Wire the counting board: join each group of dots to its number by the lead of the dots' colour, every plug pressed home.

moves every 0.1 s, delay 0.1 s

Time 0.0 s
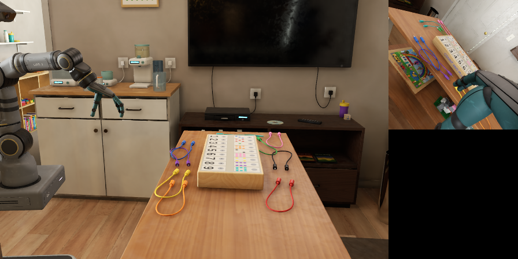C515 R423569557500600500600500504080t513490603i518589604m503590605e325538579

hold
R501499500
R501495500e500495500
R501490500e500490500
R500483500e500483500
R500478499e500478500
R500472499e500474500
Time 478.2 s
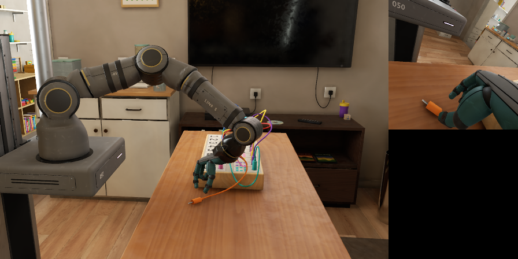C515 R504606485475595482441500581016t512519604i513559605m505537562e471523500

R496518495
R495519495
R496516496
R497512497
R498507498
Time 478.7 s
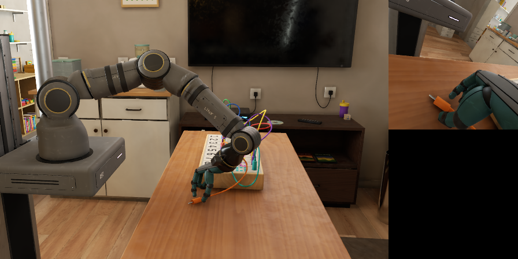C515 R502613483475595482440500580016t512519604i513559605m505537562e472526499

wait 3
Rt501502500i500498500
Rt501504500i500496500
Ri500496500
Rt500504500i500496500
Rt500503500i500496500
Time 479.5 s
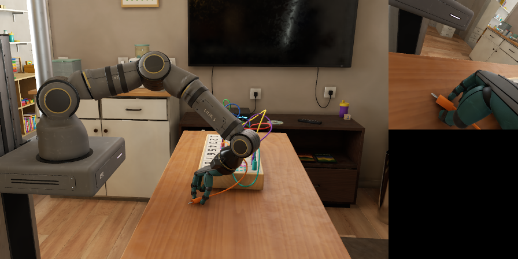C515 R502614483475595482440500580012t513522604i513556605m505537562e472527499

Rt500503500i500495500
Rt500503500i500495500
Rt500503500i500495500
Rt500503500i501495500
Rt499500500i500499500
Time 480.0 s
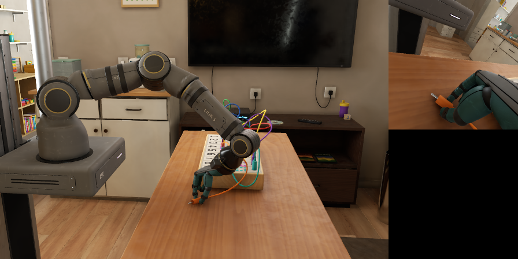C515 R502614483475595482440500580005t513526604i513550606m505537562e472527499

Rt500506498i501493497m500500499
Rt501513495i502486494m500500497
Rt502519493i503482492
Rt501512496i502489496m500500497
Rt501506499i500493498m500500497
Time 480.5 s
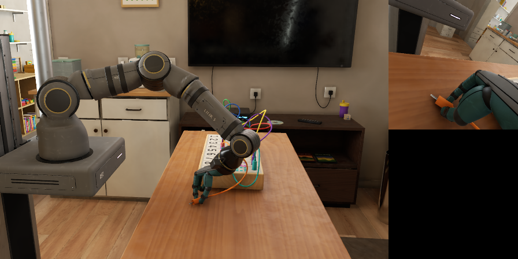C515 R502614483475595482440500580002t513528604i515548605m505537560e472527499

Ri497493497
Rt503506498m500500497
Rt503507498
hold
R500498500i501494498m500500498
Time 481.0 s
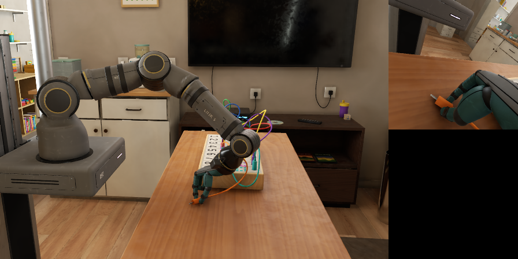C515 R502614483475595482440500580003t513527604i513548605m505537556e472527499

R500495500
R500489500e498495505
R499485499t500508498m500501498
R499487499
hold
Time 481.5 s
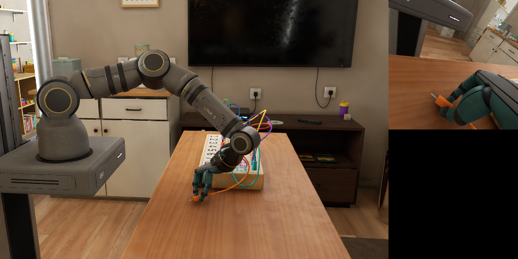C515 R502611483476595482440500580003t514527604i513548605m505537554e472525500

hold
hold
hold
R500499500500505500500t502512496i502490496
R499500500500511500500t502513495i502488495
R499500501500517500500t501514495i502487495
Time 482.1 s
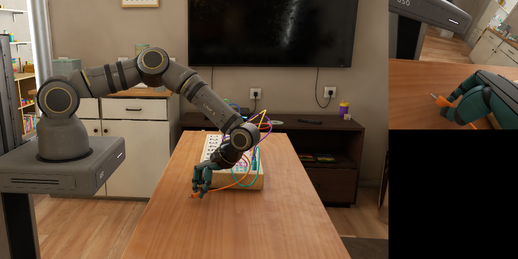C515 R502609483475595482441500581003t513527604i514548605m505538553e471524500

R498500501500521500500
R497500501500524500500t501513496
R497501501500525500500
R497501501500525500500e497491496
R497501501500525500500
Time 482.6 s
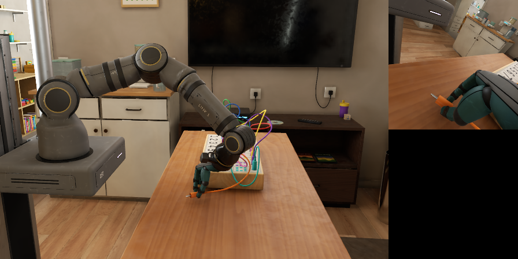C515 R501610484471595489465500594003t513528604i513548605m505538553e471521497

R497500501500525500500
R497500501500525500500
R496500501501525500500
R496501502501525500500e496489499
R496501502500525500500
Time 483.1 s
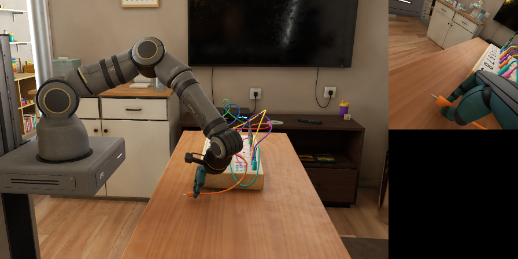C515 R500610485469595500499500600003t513528604i513548605m505538553e469517496

R497501502500525500500
R496500501500525500500
R496500501500525500500
R496500501500525500500
R496500501500524500500
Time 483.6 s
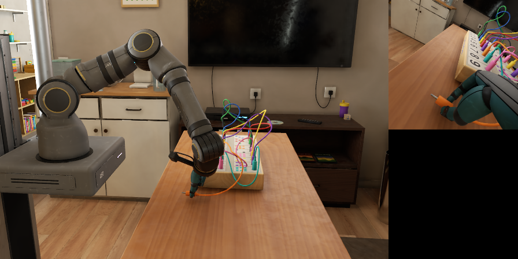C515 R498611486471595510533500594003t513528604i513548605m505538553e467512495

R497500501500521500500e494490502
R497501501500519500500
R498502501500516500500
R498503500500513500500
R498506500500509500500
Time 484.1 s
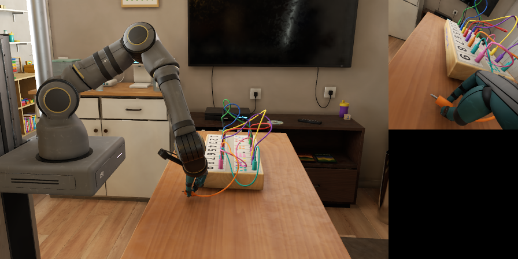C515 R497611487475595518559500580003t513528604i513548605m505538553e465508496

R499509500
R499509500
R500506500500501500500
hold
hold
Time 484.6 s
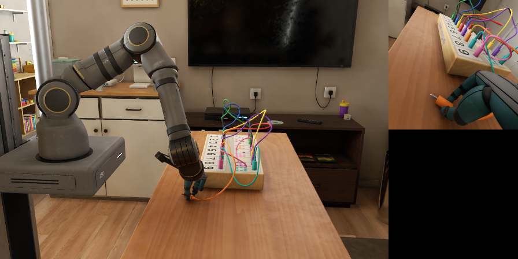C515 R497614487477595520566500575003t513528604i513548605m505538553e465508495

hold
Rt501507498i501493498
Rt500501500i500500501
Rt500499500i500501500
Rt500498500i500502500
Ri500502499
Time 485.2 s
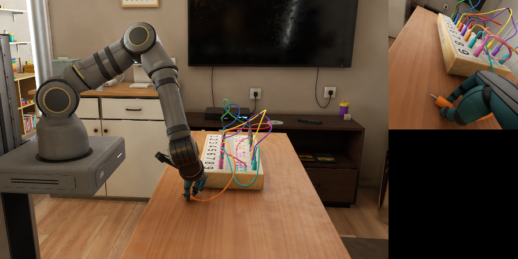C515 R497614487477595520566500575004t513526604i513549606m505538553e465508495

Rt500497500i499503500
R500500499t500492500i499510500m500499504
Rt500491500i499511500m500499503
Rt500491501i500511500m500499506
Ri500507500m500500504
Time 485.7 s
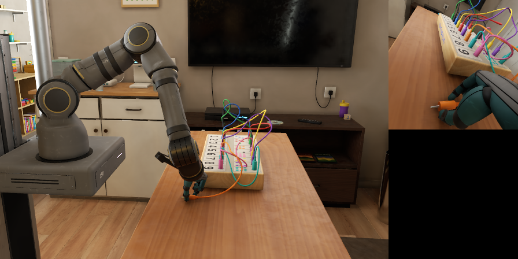C515 R497614487477595520566500575014t513520604i513557605m506537555e465508495

Rt500498501m500500505
Rt500503500i501500500m500500504
Rt500511498i501491499m500500502
Rt501519495i502483496m500500498
R501496499501500501500t501522493i502480494
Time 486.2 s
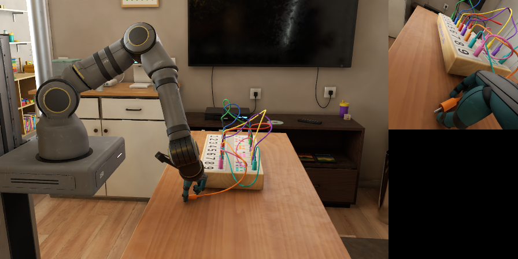C515 R497614487477595520566500575017t513519604i513561605m506537562e465508495

R504486496502500502500t501510498i501491498m500500497
R507482494505500505500t500496502i499505502m500500497
R508486493509500509500t499489503
R508493493512500513500t499485503i498511503m500500502
R507498493514500516500
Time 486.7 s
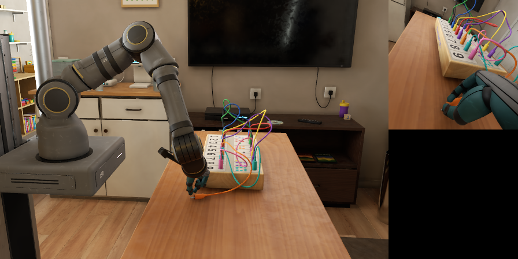C515 R498610486473593524566500575002t514530603i514552604m506537557e465508494

R506500493514500516500
R506500494514500516500m500500502e514531482
R505500494514500515500
R505500495513500514500m500500502
R504500496512500513500
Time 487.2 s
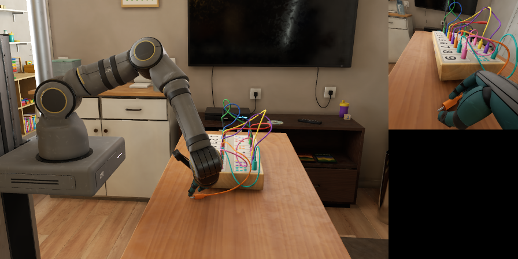C515 R500609484454579540566500575016t513519604i513559605m506537561e471519487

R504501496510500511500
R503501497508500510500
R503501497507500508500
R502500498505500506500
hold
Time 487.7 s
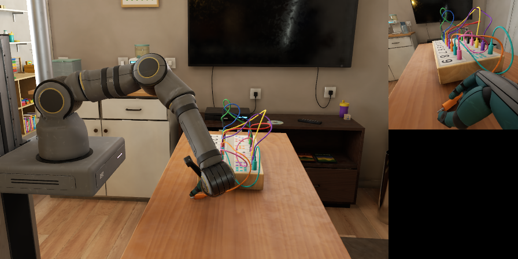C515 R501609483441564550565500576016t513519604i513559605m506537562e473529479

hold
hold
hold
R501499501500496499500
R502499503499491498500
R503499505499485498500
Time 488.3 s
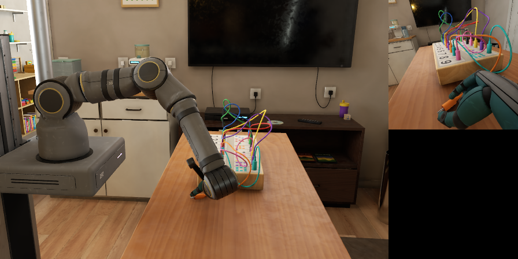C515 R502608483440562551565500576016t513519604i513559605m506537562e473529479

R504498506498481498500
R505498507498479498500
R505497507498478497500
R505498508499477497500
R504498508499477497500
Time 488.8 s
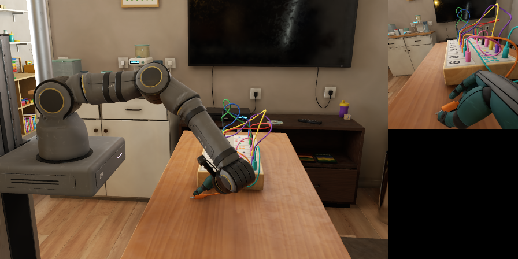C515 R503608485432565534545500589016t513519604i513559605m506537562e474533481

R504498508499477497500
R504498507499477496500
R504498507500477496500
R504498507500478496500
R503498507500479497500
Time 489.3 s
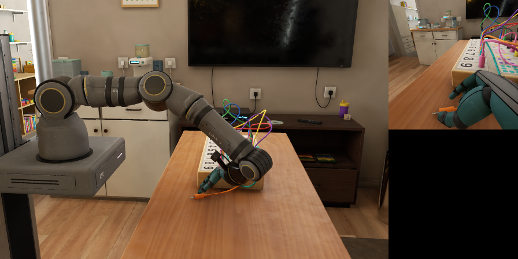C515 R505607487428568510514500599016t513519604i513559605m506537562e475539484

R503498506500481497500
R502498505500483498500
R502498504500485498500
R501498503500488498500
R501498503500491499500
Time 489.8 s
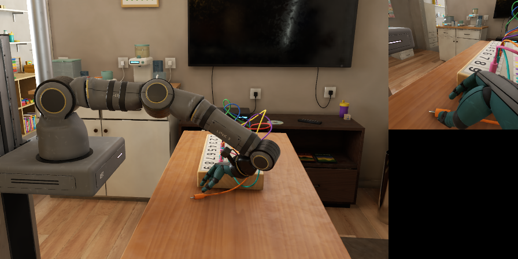C515 R506607489430571492488500599016t513519604i513559605m506537562e475544486

R501499502500494499500
hold
hold
hold
R498506499
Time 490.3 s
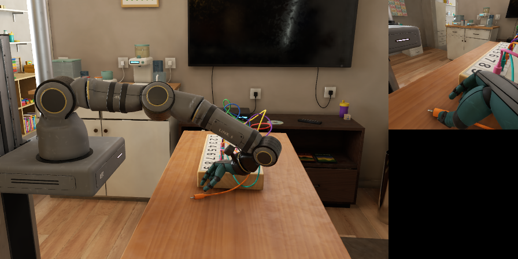C515 R506607490432572486480500598016t513519604i513559605m506537562e475545487

R496512498
R495517498
R495518498
R495515499
R496512499
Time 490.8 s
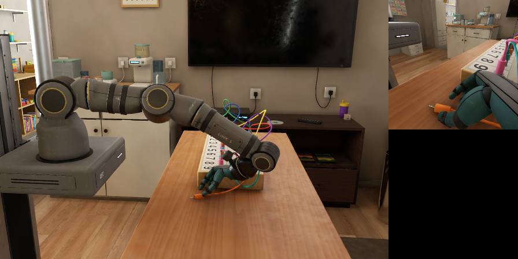C515 R505611489432572486480500598016t513519604i513559605m506537562e475547486

hold
hold
hold
Rt500502500i500497500
Rt500505500i500495500
hold
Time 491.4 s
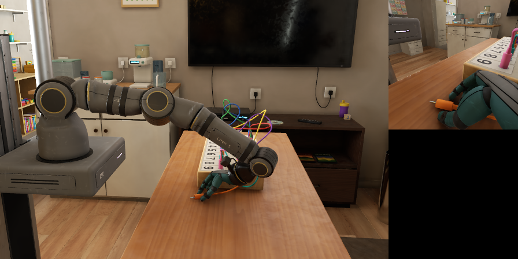C515 R504614489432572486480500598015t513520604i513558606m506537562e475549486

Rt500504500i500494500
Rt499504500i500494500
Ri500494500
Rt500504500i501493499
R500501499t500504500i501493499
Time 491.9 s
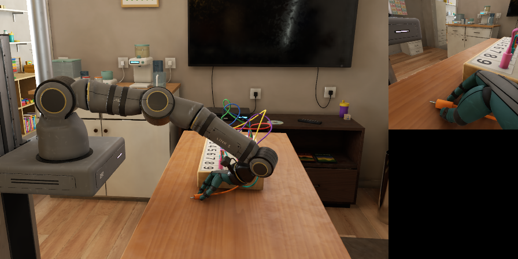C515 R504614489432572486480500598005t513526604i513551606m506537562e475549486

Rt500501500i501497500
Rt500507498i501492497
Rt500513495i502486494m500500497
Rt501519493i503481492
Ri503483492
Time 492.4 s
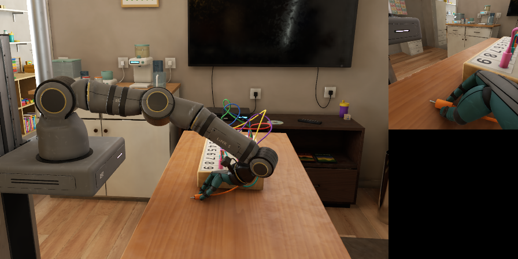C515 R504614489432572486480500598002t514527604i513547605m506537560e475549486

Ri503482492m500500497
hold
Rm500500497
hold
Rt502518493m500500498
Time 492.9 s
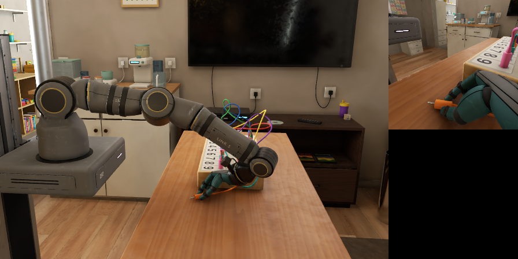C515 R504614489432572486480501598002t514527604i517547605m506537556e475549486

hold
R500498500m500500498
R499494500
R500489500
R500485499t503513496i498488495m500501499
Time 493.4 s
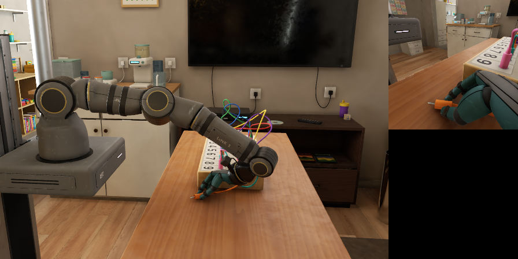C515 R504613489432572486480500598001t513528604i517547605m506537554e475548486

R500487499t504508498i498492497m500501499
Ri499492497
Ri501493498
Rt500509497
hold
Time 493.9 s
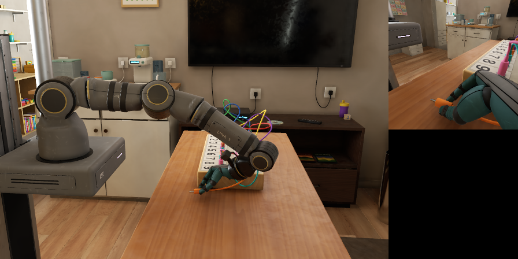C515 R504610489432572486480500598003t516527604i513548606m506538553e475544488

hold
Ri501491497
R500491500501500499500t500511497i502487495
R500477501501501497500t500513496i503485494e499471505
R499459504502501493500t500514496i503485494e496448511
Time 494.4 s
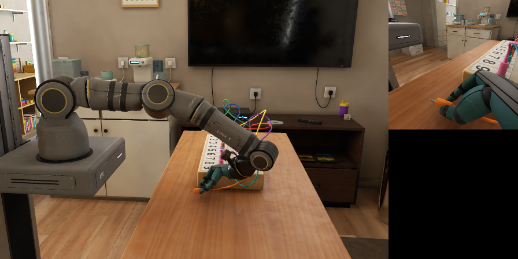C515 R504608489433573486480500598002t515528604i513548606m506538553e475542488

R498445507502502488500t500514495
R497439510503503484500
R496440513503504480500t501517493i502482492
R495444515504504478500t501520492i502479490
R494448516504504477500t502523490i504476488
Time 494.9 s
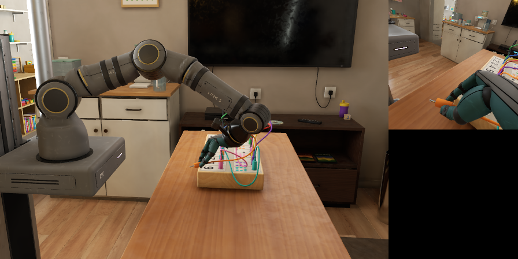C515 R504589493447584491484500599002t514528604i514548606m506538553e471519493

R496452518504504476500t502525489i505474486
R499457522503505476500t503528487i505471484
R503463527503505476500t503529486i507470483
R506470531502505476500t502523490i505476488
R509475535502505476500t501516494i503483493m500500499e462472506
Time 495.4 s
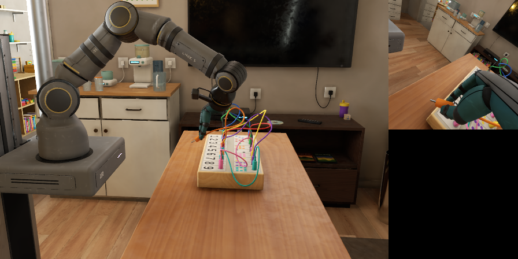C515 R504571502478597497490500599001t514529604i513547605m506538553e454495496

R511478537502505476500t501513495i503486494e464476505
R512480538502505476500i502485494
R512480538502504476500
R512481539501504476500m500500501
R512481539501504475500t501517494i503483493
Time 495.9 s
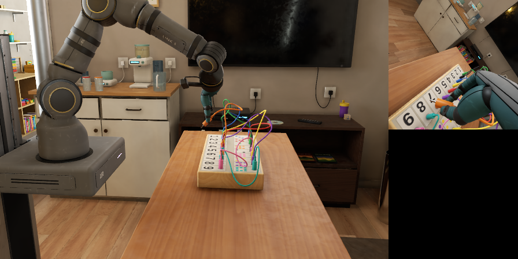C515 R510563517511599500496500600002t514528604i513548605m506538552e439485497

R514482540500505475500t501514495i503486494
R516484541500505475500t501517494i503482492
R522489544500505475500t501520492i503479490
R529495548500505475500t502523490i502477488
R536500551499505475500t504526489i502474486
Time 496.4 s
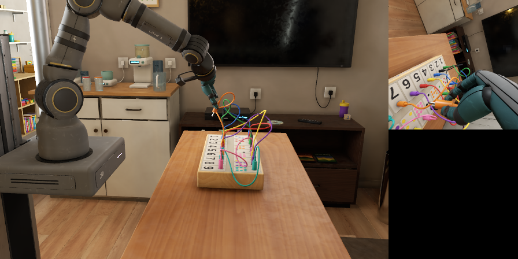C515 R517557534543590499503500600002t512528604i516547606m506538553e429480496

R540504554499505475500t506528487i504472484
R543507554498505477500t506530486i505471483
R544509552498504479500t506530485i506471483e527522533
R545511547498503483500e530527535
R546513541499502488500
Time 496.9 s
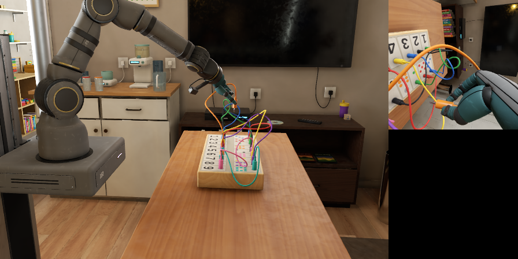C515 R534558555569572493509500600001t513529604i514547605m506538553e436485505

R545513534t504530485i506469482
R542512528
R533516520
R520525511
R510534504
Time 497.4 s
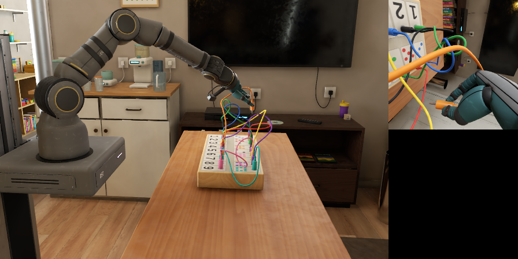C515 R551565568574567491511501599001t511529604i514547606m506538553e449500517

R503539500e511519508
R501541499t505525490i505474487m500500499e506521517
R500541499t504517494i503481492e501525526
R499540498t503515495i502483493e498525527
R498537495e496526527
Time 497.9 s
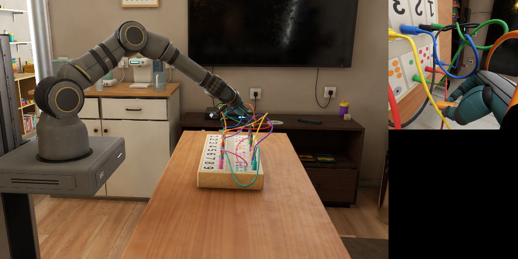C515 R551580568574567492511500599002t511528604i514547606m506538552e452506521

R496532493t503516495e494523525
R495524491i492489495e492519522
R496516491t503505498i496498499m500500501e492513516
Rt504504499i498496498
Rt504495504i498504503m499499510
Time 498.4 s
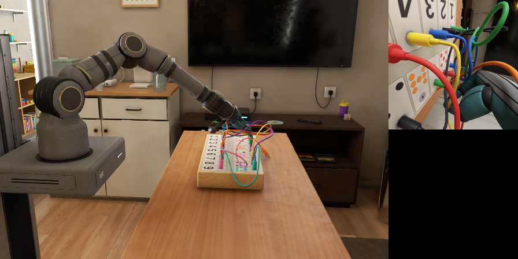C515 R550591566574567492510500599000t508539601i515537602m506538552e450514530

Rt505496504
Rt505498503i499502501
Rt506502502i500499500m500500503
Rt506504501
Rt506506500i500497499
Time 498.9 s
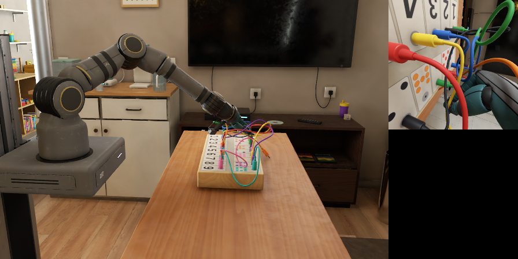C515 R550591565574567492511500599000t507537604i515539604m505536562e449515531

Rt507517493i503484492m500500498
Rt509527486i505475484m500500497
Rt510532482i507472480
Rt510528484i506476482m500500497
Rt509523487i504483487m500500498
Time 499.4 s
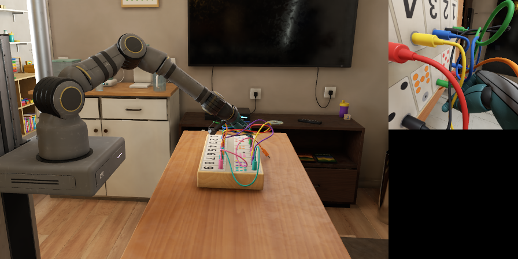C515 R550591565574567492511500599000t507547601i517526598m505539560e449515531

Ri502491493m500500498
Rt509520489m500500498
Rt509519489m500500498
hold
Rt508518489i503489491
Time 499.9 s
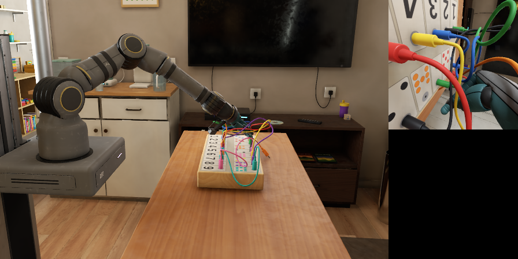C515 R550591565574567492511500599000t508551599i518523596m505542559e449515531

hold
Rt508517490m500499499
hold
hold
hold
hold
hold
hold
Ri502490492
hold
hold
Ri503489491
hold
hold
hold
hold
hold
hold
hold
hold
Ri502490492
hold
hold
Ri503489491
hold
hold
hold
hold
hold
hold
hold
hold
Ri502490492
hold
hold
Ri503489491
hold
hold
hold
hold
hold
hold
hold
hold
Ri502490492
hold
hold
Ri503489491
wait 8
Ri502490492
hold
hold
Ri503489491
hold
hold
hold
hold
hold
hold
hold
Ri502490492
hold
hold
Ri503489491
hold
hold
R499498499t507516490m500499500
R494491500500500501500t506511493i501494495m500498500e493493502
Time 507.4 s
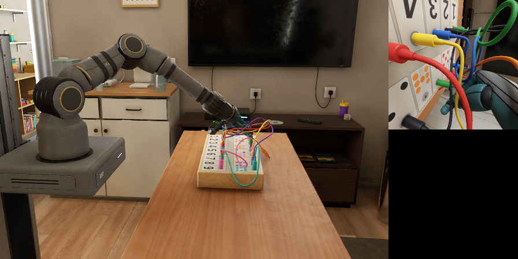C515 R550591565574567492511500599000t508553598i518523596m505543559e449515531

R488482501501501504500t504493502i498511505e487486502
R488473502502503509500t502478505i495528509m501494503e490479495
R493467500502505515500t503471506i495532509m501496502
R499463499503507519500t502475505i496533507
R501460497504509521500t502478504i496528505m500498501
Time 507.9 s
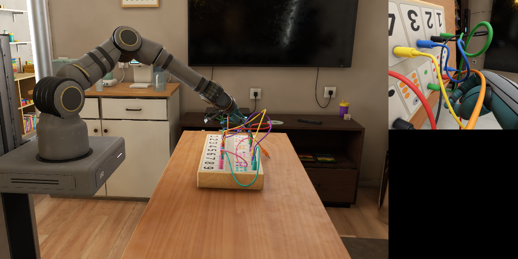C515 R546583566566574491513500599000t507537601i515542602m505539561e447510530

R497461493504512521500t504488502i499511502
R492461490504515521500i500502501
R487463487505517519500i500498500
R485464486505518517500t501499500
R484467486506518515500i500499500
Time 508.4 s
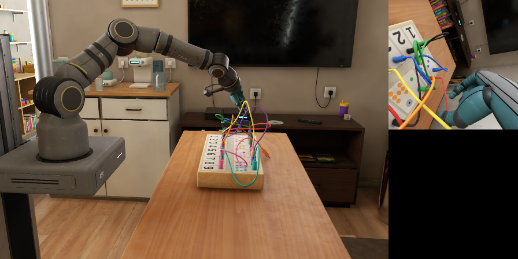C515 R543569563542590487531500595016t512519605i513560605m505537562e445505527

R485470486505517514500
R486474488505514512500
R489478490505512509500
R493486493503508506500
R496492495
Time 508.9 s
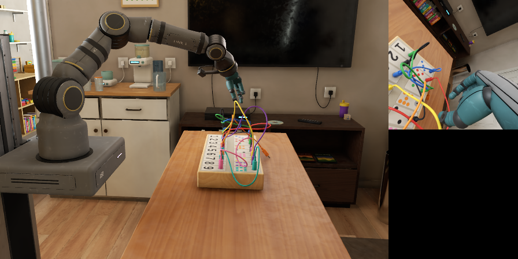C515 R537558559523596487550500587016t513519605i513559605m505537562e440500526

hold
hold
hold
hold
hold
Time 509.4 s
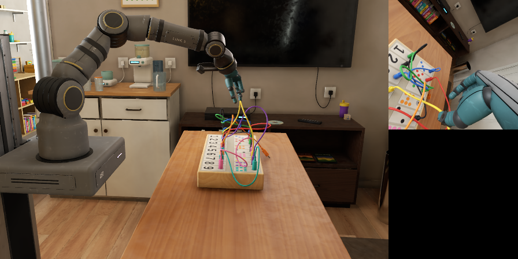C515 R536557558521597487552500586016t513519605i513559605m505537562e439499526

hold
R501499498
hold
hold
hold
